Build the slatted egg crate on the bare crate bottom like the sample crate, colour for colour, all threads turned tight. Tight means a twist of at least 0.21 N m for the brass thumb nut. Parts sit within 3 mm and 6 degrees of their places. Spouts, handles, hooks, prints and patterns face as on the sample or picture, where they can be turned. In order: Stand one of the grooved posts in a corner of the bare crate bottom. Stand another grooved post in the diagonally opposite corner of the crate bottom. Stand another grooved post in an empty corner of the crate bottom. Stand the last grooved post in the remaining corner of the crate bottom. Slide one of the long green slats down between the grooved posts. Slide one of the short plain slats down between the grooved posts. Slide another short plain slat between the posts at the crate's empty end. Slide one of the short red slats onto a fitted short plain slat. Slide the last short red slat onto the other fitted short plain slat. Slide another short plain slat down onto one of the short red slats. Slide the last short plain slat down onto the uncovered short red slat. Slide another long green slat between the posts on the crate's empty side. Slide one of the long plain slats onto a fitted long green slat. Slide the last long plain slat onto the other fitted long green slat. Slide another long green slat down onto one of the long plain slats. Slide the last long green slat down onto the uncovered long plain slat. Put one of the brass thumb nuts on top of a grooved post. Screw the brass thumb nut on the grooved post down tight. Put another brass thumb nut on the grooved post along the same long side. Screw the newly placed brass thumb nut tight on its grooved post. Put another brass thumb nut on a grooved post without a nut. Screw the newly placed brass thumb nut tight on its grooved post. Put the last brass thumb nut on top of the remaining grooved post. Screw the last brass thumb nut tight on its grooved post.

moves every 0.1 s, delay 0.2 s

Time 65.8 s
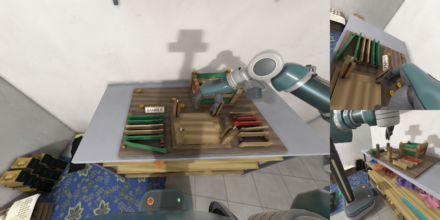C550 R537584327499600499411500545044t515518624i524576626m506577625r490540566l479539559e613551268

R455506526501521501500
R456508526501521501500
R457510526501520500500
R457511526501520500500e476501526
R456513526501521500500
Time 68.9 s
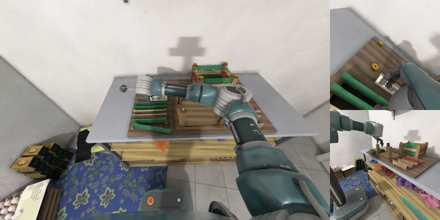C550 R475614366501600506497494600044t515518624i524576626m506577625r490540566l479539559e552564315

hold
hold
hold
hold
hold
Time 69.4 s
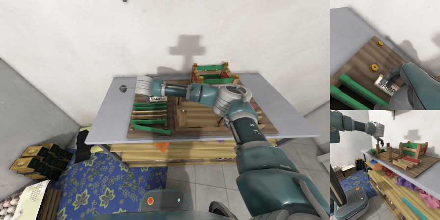C550 R475614365501600506497494600044t515518624i524576626m506577625r490540566l479539559e552564314

hold
R498500499e515493498
Re515479500
Re514469501
Re513468500
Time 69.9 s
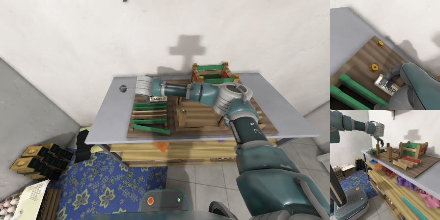C551 R475614365501600506497494600044t515518624i524576626m506577625r490540566l479539559e552560314

hold
R498500499
hold
hold
hold
R500508500t500503500i500496500m500496500
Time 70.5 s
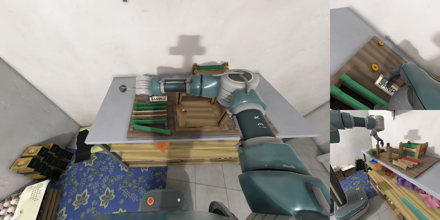C551 R475614365501600505497495600044t515518624i524576626m506577625r490540566l479539559e551552315

R500513501t500509500i500490500m500491500
R500511501t500512500i500487500m500488500
Rt500511500i500494500m500489500
Rt500504500i500495500m500494500
Rt500503500m500497500
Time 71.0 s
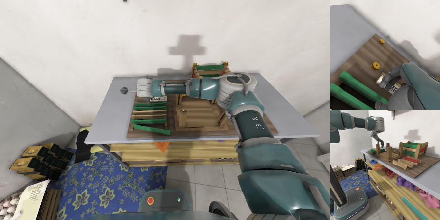C551 R475617365501600505497495600021t515528624i524565626m506565626r490540566l479539559e551554315

Rt500503499i499495499m500498499
Rt500501500i500499500m500499500
Rt500501500
Ri500501500
hold
R499502500
R499510500
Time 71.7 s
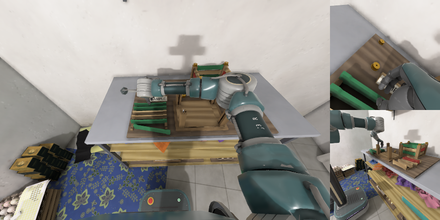C551 R475617365501600505497495600015t515532624i524562625m506562626r490540566l479539559e551554315

R499518500
R499519500
R500514500
R499508499
R499503499
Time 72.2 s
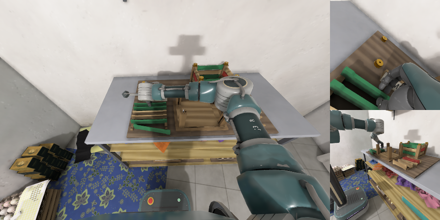C551 R475624366501600505497495600015t515532624i523562625m506562626r490540566l479539559e551558315

hold
hold
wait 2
R500501500
R500501501
hold
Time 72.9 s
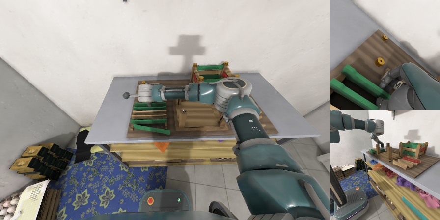C551 R476625366501600505497495600015t515532624i523562625m506562626r490540566l479539559e551559315

hold
hold
R498501499t500505500i500495500m500495500
hold
R498501499i500495500m500494500
Rt500504500i500495500m500494500
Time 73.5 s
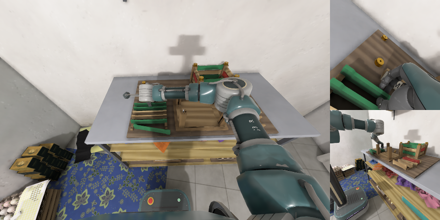C551 R476625366501600505497495600011t515534624i524560625m506560626r490540566l479539559e551559315

Rt500499500i500495500m500497500
Rm500500499
Rt500507498i499498499m500497498r500500499
Rt501514496i499497498m500494497r500500497l500501498
R499500499t501517494i499495497m500492496l501500497
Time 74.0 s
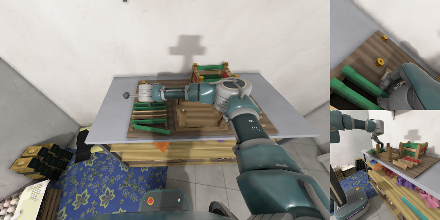C551 R476625366501600506497495600006t515534625i524555626m506556626r490540566l479539559e551559315

R499497499i499494497r500500497l501500497
R499492500t501514495i499493497r500500497l501500498e515493498
R499486500m499492496r500500497l500500498e516489498
R499475500r500500497l500500498e517483498
R500464500
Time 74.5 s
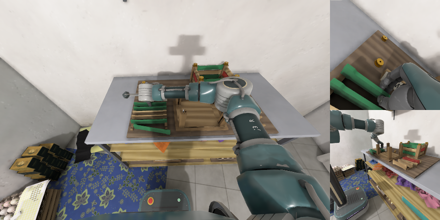C551 R476622366501600505497495600003t515537624i524555625m507555625r490540562l479539556e551556315

R504455499r500501497l500501498
R509450500
R517450501501500500500e536474490
R525454501t502514495r499501498l500501498e540474487
R533460501e546478483
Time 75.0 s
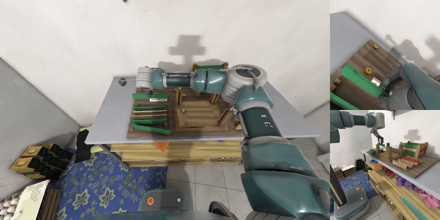C551 R479600366501600506497494600003t515537624i524555625m506555625r490541558l479540553e557544314

R539465501
R544471501r500502499l500501499
R547477502500501500500
R549483502
R551488502e552502467
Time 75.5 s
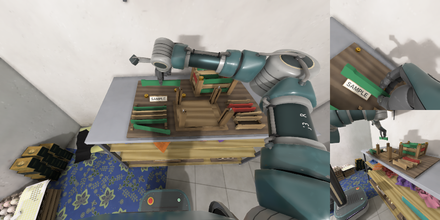C550 R500580367501600506497494600003t516537624i524555625m506555625r490542556l478542551e575535306

R552494502e551504464
R552499502e548509463
R552506502e545514462
R550511502501500500500e540514462
R543518501
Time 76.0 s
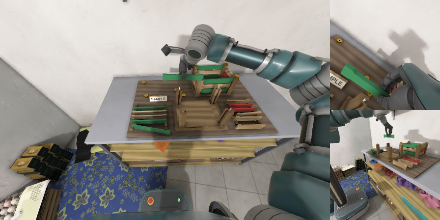C550 R528576369500600506498494600003t516537624i524555625m506555625r490543556l478542551e594537292

R533523500
R520524500
R508520500
R501512500
hold
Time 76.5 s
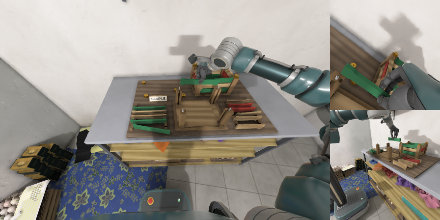C550 R547586370500600507498493600003t516537624i524555625m506555625r490543556l478542551e603543283

hold
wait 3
R498500498
hold
hold
hold
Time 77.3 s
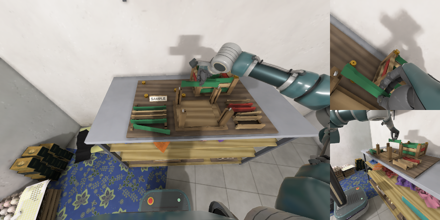C550 R547588370500600507498493600003t516537624i524555625m506555625r490543556l478542551e603543283

R497503499499499499500
R497505500497498499500
R497505500497498500500
R498504500497499500500
R498505499
R498506499
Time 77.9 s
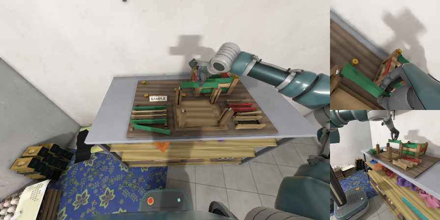C550 R547590370501600504496496600003t516537624i524555625m506555625r490543556l478542551e602543284

R499506499
R499505499
R499505499500500499500
R498505499500500498500
R497504499
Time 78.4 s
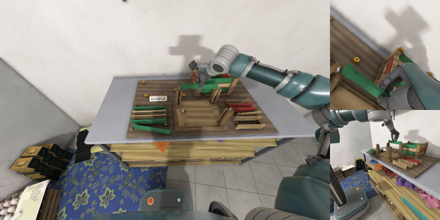C550 R547592370501600503496497600003t516537624i524555625m506555625r490543556l478542551e602544284

hold
hold
hold
R499507498
R499514498
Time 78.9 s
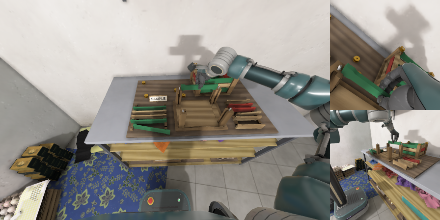C550 R547593370503600503496497600003t516537624i524555625m506555625r490543556l478542551e602544285

R499520499499499499500
R498523499e507508492
R498527499500500500500e507509491
R499529499e507510491
R499530498
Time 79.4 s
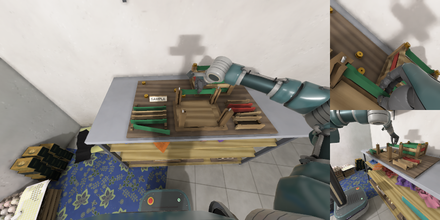C550 R547605370503600502495498600003t516537624i524555625m506555625r490543556l478542551e602549285

R498526499
R498524499
R499520499
R499515498
R499511498
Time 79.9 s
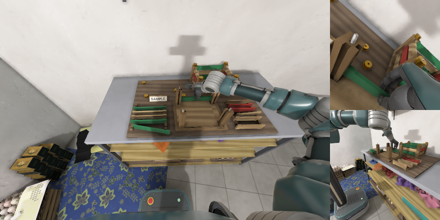C550 R547618369503600502495498600003t516537624i524555625m506555625r490543556l478542551e601553285

hold
R498502499
hold
hold
Rt501507498i499497499m500496498
Rt500501500i500499500m500499500
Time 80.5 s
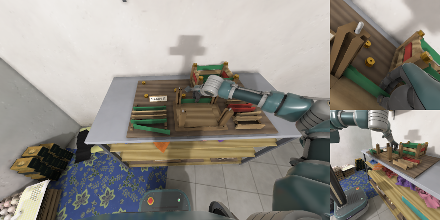C550 R547620369503600502495498600004t516536624i524556625m506555625r490543556l478542551e601554286

Rt500499500i500501500m500501500
Rt500499500i500502500m500502500
Rt500498500i500503500m500503500
Rt500498500i500503500m500503500
Rt500496500i500503500m500503500
Rt500498500i500503500m500504500r500498504l500498504
Rr500499504l500499503
Rr500498507l501498506
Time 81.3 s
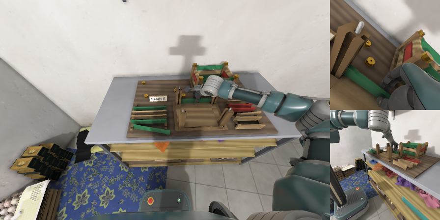C550 R547621369503600502495498600012t515532625i524560625m506560625r490543556l478542551e601555286

hold
Rr500500504l500500503
R499497499r500500502l500500502
R499490499r500500502l500500502
R499480498
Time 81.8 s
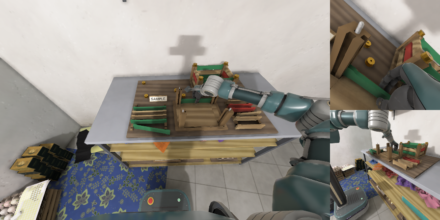C550 R547620369503600502495498600015t515532625i524562625m506562625r490541564l478540557e601554285

R501470497r500500502
R508464492
R517462485
R526466478500501500500e525488461
R532472474e527491454
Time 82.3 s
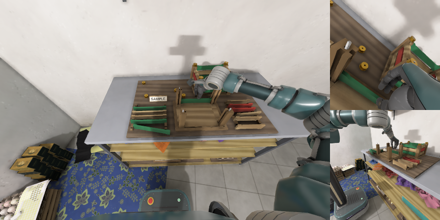C551 R550606367503600503495498600015t515532625i524562625m506562625r490541566l478540559e606549280

R536480471
R539486470500500501500
R540491469
R540496469
R540501469500501500500
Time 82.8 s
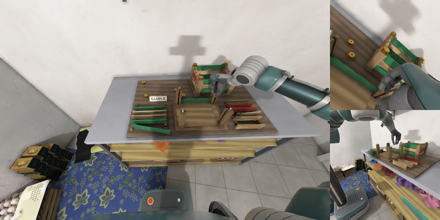C550 R570593353502600504496497600015t515532625i524562625m506562625r490541566l478540559e617547257

R540505469
R539509468
R539514469500500500500
R537521471
R534527473500501500500
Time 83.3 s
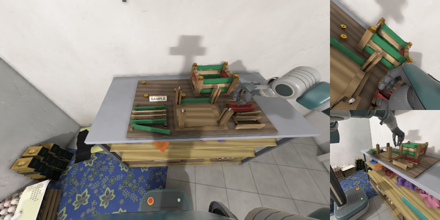C550 R593595337502600504497496600015t515532625i524562625m506562625r490541566l478540559e621550231

R527532478
R518535484
R510532490500500501500
R503526495
R499517498
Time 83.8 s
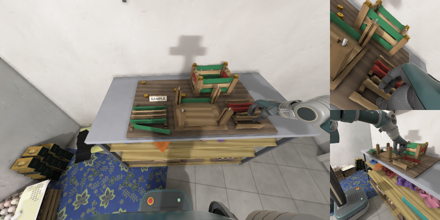C550 R608611326501600504498496600015t515532625i524562625m506562625r490541566l478540559e619550218

R497508499
hold
hold
R495506499
R494512499
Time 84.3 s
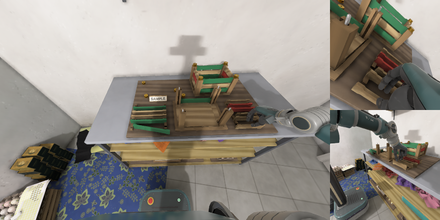C550 R610617325501600505498495600015t515532625i524562625m506562625r490541566l478540559e619549218

R495516499
R496515499
R495514499
R495511499
hold
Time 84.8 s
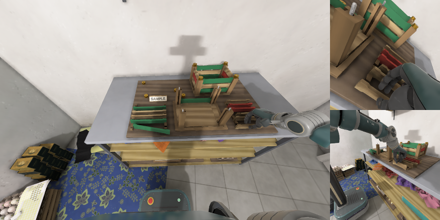C550 R609623324500600505498495600015t515532625i524562625m506562625r490541566l478540559e620549220

R496503499
hold
hold
Rt500503500i499497500m500497500
Rt500505500i499495500m500495500
Rt500505500m500495500
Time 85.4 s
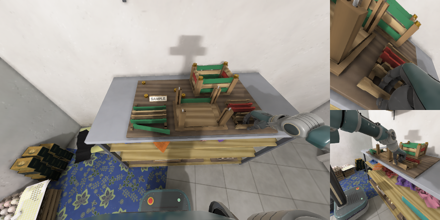C550 R609625325501600505498495600014t515532625i524561625m506562625r490541566l478540559e620549221

Rt500505500i500495500m500495500
Rt500505500i500495500m500495500
Rt500502499i500499499m500499499
R496501498499500500500t500507497i499498498m500497498r500500499
Rt501513495i499496498m499495497r500500497l501500498
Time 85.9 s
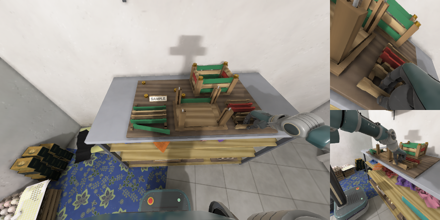C550 R609625325501600505498495600005t515536625i524556626m507556626r490541566l478540559e620549221

Rt501516494i499494498m499493497
Rt501514495i499493498r500500497l501501497
Rr500500497
Rl500500498
Rr500500497l500500498
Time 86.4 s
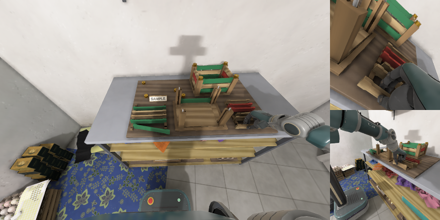C550 R609625324501600504498496600003t515538624i524556625m506556625r490541562l479540556e620549221

hold
Rr500500497l500501498
R496500499
R496498499r500501497l500501498
R496493499
R495487499500499500500
R495477500500496500500
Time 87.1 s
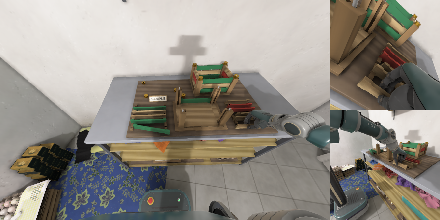C550 R609624324501600504498496600003t515538624i524556625m506556625r490541558l478541552e620549220

R494468500500493500500r499501499l500500499
R489459501500489500500
R483454502500485500500
R476455505500481500500
R469458507499480500500
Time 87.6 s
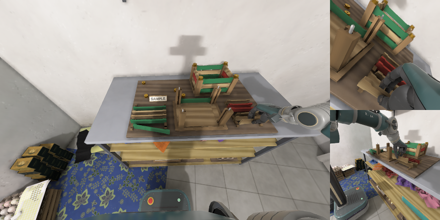C550 R607607325500600505486495599003t515538624i524556625m506556625r490542556l478542551e619549218

R463463509499480500500
R459468509500479500500
R456472510500478501500
R453477510500478501500
R452481511500478500500
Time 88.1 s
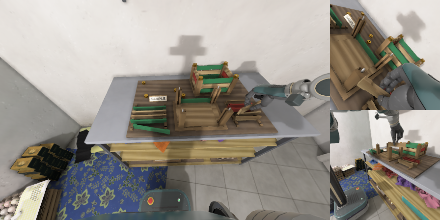C550 R590586329499600505451495587003t515538624i524556625m506556625r490542556l478542551e621549231

R451485511499478500500
R450489511499478501500
R450491511500479501500
R449494511500479500500
R448497511500478500500
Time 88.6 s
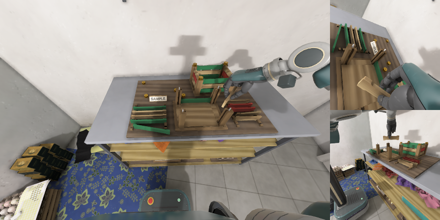C550 R564578336496600503420495560003t515538624i524556625m506556625r490542556l478542551e618547253

R447501511500479501500
R448504511500480501500
R450509511500480500500i498492497r500501500
R451513511500481500500
R458518509500484500500
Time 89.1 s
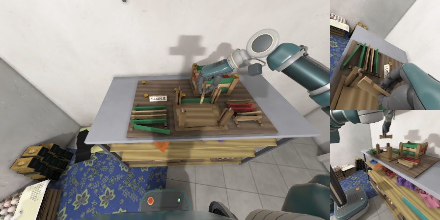C550 R537577342495600501403495524003t515538624i524556625m506556625r490542556l478542551e606548279

R467521506501487501500
R479521503501490501500
R489518501500494500500
R495511500500497500500
hold
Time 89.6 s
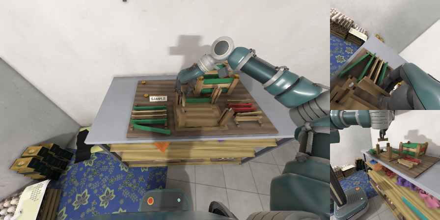C550 R520587345494600500400494499003t515538624i523556625m506556625r490543556l478542551e597553291

hold
hold
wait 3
R500501499
hold
hold
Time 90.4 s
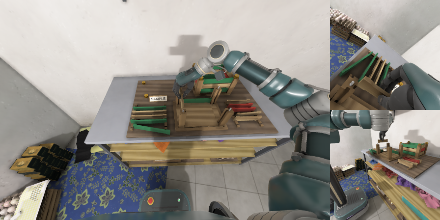C550 R520589346494600500400494497003t515538624i523556625m506556625r490543556l478542551e597554291

hold
R498503498499500499500
R499507498498499499500
R499508498498499499500
R499506499
R499505500
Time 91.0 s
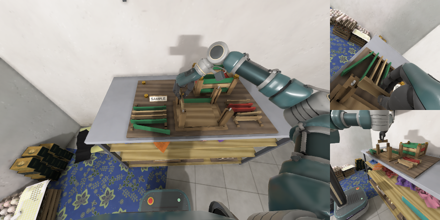C550 R520591345495600498400495496003t515538624i523556625m506556625r490543556l478542551e596554291

R499505500
R498506500502500500500
R498506499
R499504498502500500500
hold
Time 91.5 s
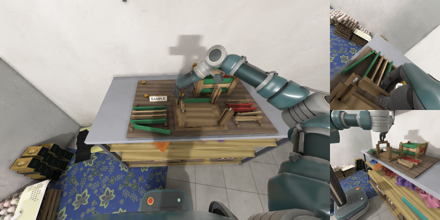C550 R520593346495600499400495496003t515538624i523556625m506556625r490543556l478542551e597556291

hold
hold
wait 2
R497500499
hold
hold
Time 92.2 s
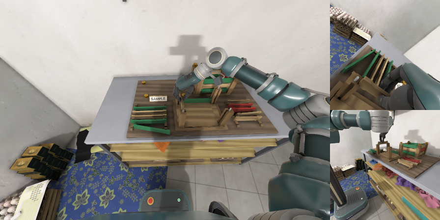C550 R520594345495600500400495496003t515538624i523556625m506556625r490543556l478542551e597556290

hold
R498507499500501500500
R498514498501501501500
R499520498
R499524499
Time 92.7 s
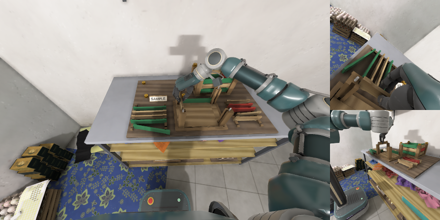C550 R520597345494600501400494497003t515537624i523556625m506556625r490543556l478542551e597557290

R499527500
R499529499e507511490
R499529499e507510490
R499529498e506510491
R499525498
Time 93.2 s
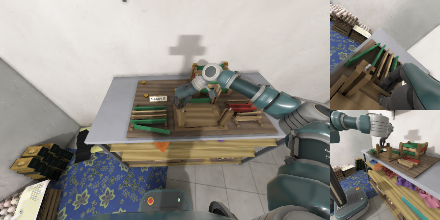C550 R520611345494600501400494497003t515537624i523556625m506556625r490543556l478542551e597563289

R499520499
R498515499
R498511499
hold
R499502499t502513496m500494497
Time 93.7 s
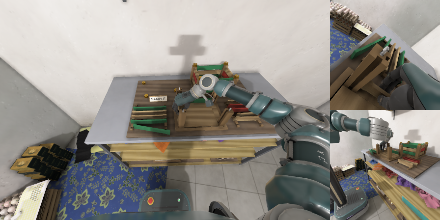C550 R520621345494600501400494497003t515537624i523556625m506556625r490543556l478542551e597566288

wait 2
Rt501507498i499496499m500497499
Rt499500500i500499500m499500500
Rt500499500i500501500m500501500
Rt500498500i500502500m500502500
Rt500498500i500502500m500502500
